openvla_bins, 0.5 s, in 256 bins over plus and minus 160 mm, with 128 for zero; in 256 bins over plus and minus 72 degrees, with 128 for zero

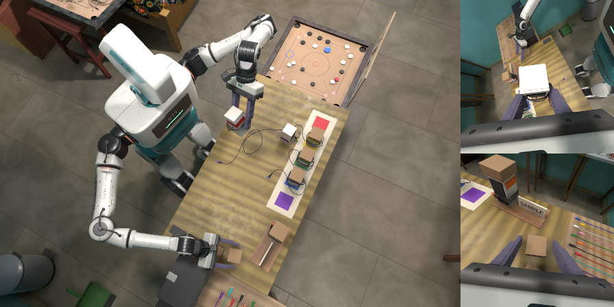R 14 428 1305, 68 35 64, -19 93 -30, 80. L 39 -113 1122, -7 79 62, -71 -47 52, 52. Base. Camera 1416, -7 -32 -95

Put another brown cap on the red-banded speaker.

132 133 143 128 128 128 157 128 128 128 128 128 128 85 128 128 128
